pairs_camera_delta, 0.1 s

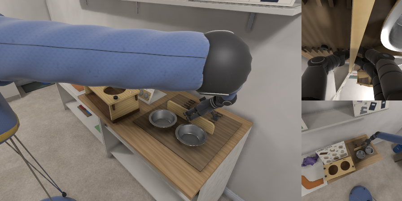R 222 77 987, -47 35 81, -72 39 -58, 4, tips 0 -14 176, 15 13 178, -15 13 178. Base. Camera 685, 0 -83 -56

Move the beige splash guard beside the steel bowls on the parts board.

position x=+0 y=-8 z=-5 rotation rx=+0.0 ry=+0.1 rz=+0.0 grip=-4 thumb thumb_x=+0 thumb_y=+23 thumb_z=-12 index index_x=+0 index_y=-19 index_z=-9 middle middle_x=+0 middle_y=-19 middle_z=-9 | base forward=+0 left=+0 turn_left=+0.0
